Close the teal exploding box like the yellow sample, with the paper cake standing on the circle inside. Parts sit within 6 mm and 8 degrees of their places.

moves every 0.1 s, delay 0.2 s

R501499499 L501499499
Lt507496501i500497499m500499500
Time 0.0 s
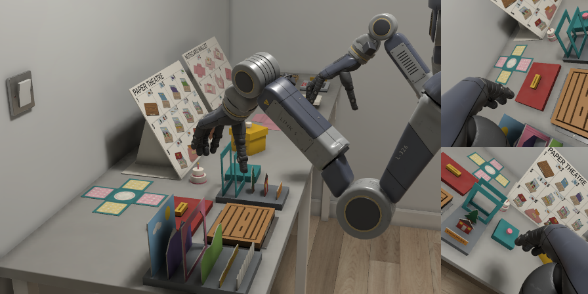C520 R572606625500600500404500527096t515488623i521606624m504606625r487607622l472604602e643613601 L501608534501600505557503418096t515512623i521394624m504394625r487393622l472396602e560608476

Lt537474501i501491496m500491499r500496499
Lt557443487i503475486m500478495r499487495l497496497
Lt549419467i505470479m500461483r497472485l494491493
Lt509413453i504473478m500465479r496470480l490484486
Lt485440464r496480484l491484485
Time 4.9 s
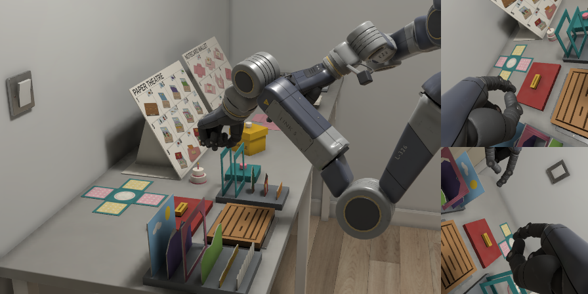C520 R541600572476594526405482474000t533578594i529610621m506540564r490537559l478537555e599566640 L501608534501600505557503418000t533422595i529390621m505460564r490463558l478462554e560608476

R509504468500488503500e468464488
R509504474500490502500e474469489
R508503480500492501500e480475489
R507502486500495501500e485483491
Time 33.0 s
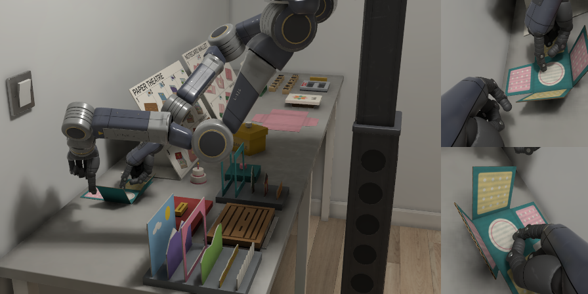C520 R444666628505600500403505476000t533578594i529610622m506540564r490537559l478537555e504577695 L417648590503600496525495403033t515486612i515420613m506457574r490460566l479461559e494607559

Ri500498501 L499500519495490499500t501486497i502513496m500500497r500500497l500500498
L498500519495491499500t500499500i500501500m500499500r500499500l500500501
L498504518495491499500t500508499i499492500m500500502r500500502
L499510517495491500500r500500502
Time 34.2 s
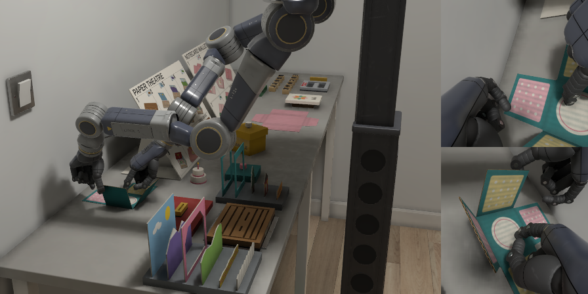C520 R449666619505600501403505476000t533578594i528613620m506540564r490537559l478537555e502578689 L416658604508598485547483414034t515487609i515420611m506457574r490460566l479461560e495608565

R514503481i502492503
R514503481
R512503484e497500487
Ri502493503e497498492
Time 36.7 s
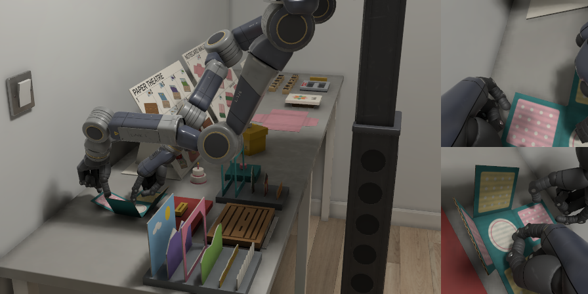C520 R454665609505600500403505476000t533578594i530608622m506540564r490537559l478537555e501579683 L421659603507599484544483412035t515487609i515417611m506457574r490460566l479461560e500611565

L491503503
Ri499495502 L487512504
Ri499495502 L489520503i500499500
L494523500i500498500
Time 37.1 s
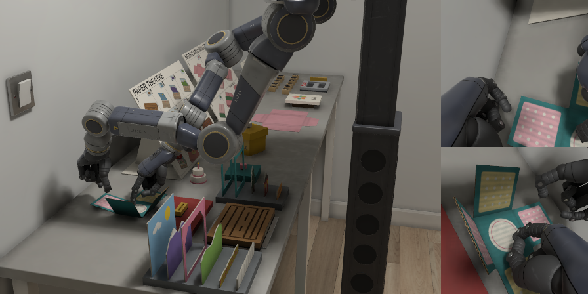C520 R454665609505600500403505476000t533578594i529609621m506540564r490537559l478537555e501579683 L419659603508598484543482412033t515487609i516422610m506457574r490460566l479461560e496609565

Ri499496502 L498518498
L500508499
hold
Ri500497501
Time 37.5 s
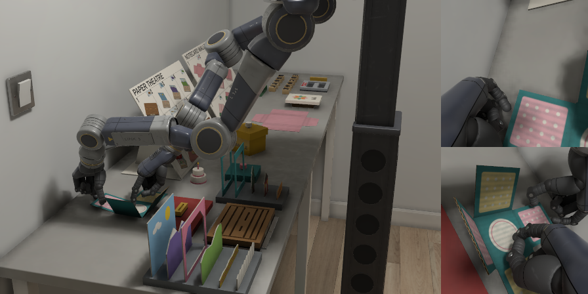C520 R454665608505600500403505476000t533578594i529609622m506540564r490537559l478537555e501579683 L417667603508598484543482412033t515487609i516420610m506457574r490460566l479461560e495608566

hold
L501500500500501500500
L502500500500503500500
L507500498
L514500496500501500500
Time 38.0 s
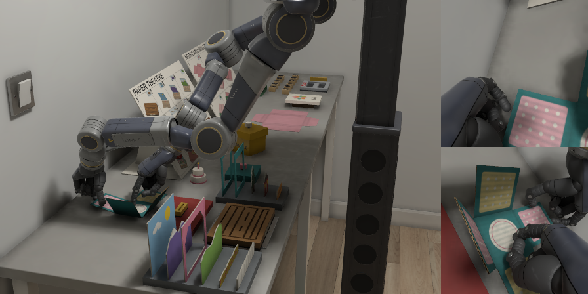C520 R454665609505600500403505476000t533578594i529609622m506540564r490537559l478537555e501579683 L417667603507598484542483411033t515487609i516420610m506457574r490460566l479461560e495608566

Ri499498501 L515497495
L509492497i499500500
Ri499498500 L506485498498500499500
L507481497496500498500
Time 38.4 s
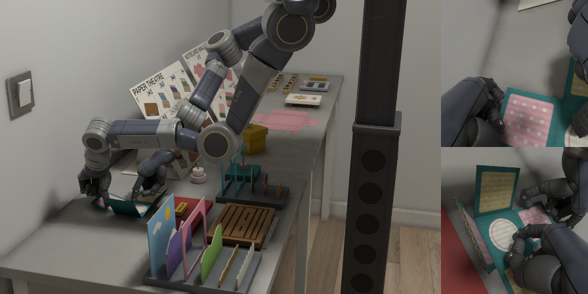C520 R454665609505600500403505476000t533578594i529609622m506540564r490537559l478537555e501579683 L421666602507599484541483410034t515487609i516420610m506457574r490460566l479461560e500611565

L510479497494500498500
Ri500497501 L513480496494500497500
Ri500496501 L515482495495500497500
L517485495495500498500
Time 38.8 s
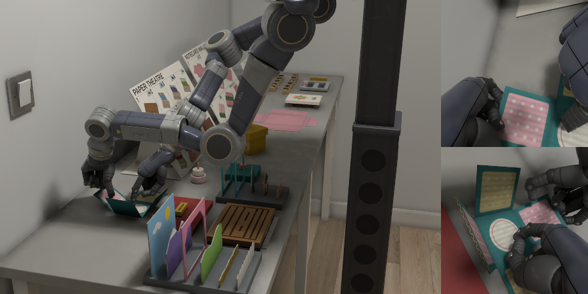C520 R454666609505600500403505475000t533578594i529610621m506540564r490537559l478537555e501579683 L426657600510597477540475412034t515487609i515419610m506457574r490460566l479461560e500611564

Ri500497502 L518489494496500498500
L519492493
L518494494
L514497495
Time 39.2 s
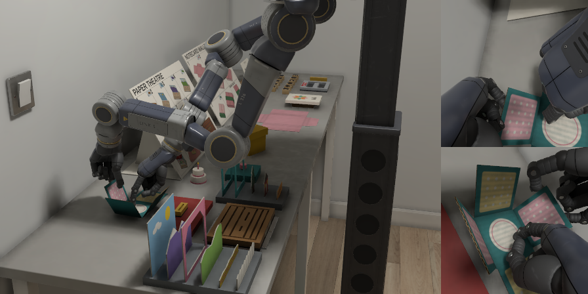C520 R454665609505600500403505476000t533578594i529609622m506540564r490537559l478537555e501579683 L433652597513595472540469413034t515487609i515419610m506457574r490460566l479461560e505613564

Ri499497501 L502500499
L488503505
L478508509501500500500
L475514510504500502500
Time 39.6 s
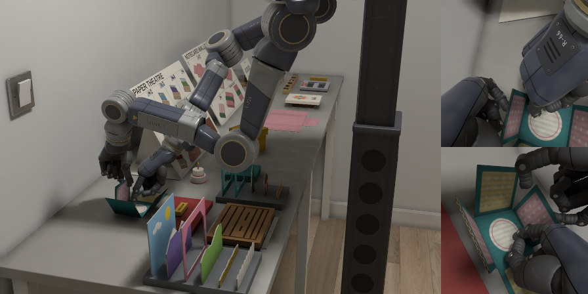C520 R454665609505600500403505476000t533578594i529610622m506540564r490537559l478537555e501579683 L435652596513595472540469413034t515487609i515420610m506457574r490460566l479461560e505613564

L475513510505500503500
L474505510505500503500
R502494502 L479489508504500502500e481489499
R502475502i500498501 L490470504
